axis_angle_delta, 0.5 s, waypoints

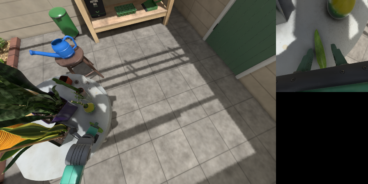R 241 286 583, 44 21 -87, 83 -45 32, 48. Camera 256 3 1223, 36 2 -93, 5 -100 0

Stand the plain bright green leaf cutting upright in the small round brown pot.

position: 1.1 0.9 -0.3; rotation: -0.31 0.87 -0.38 20.0; gripper: 5.7
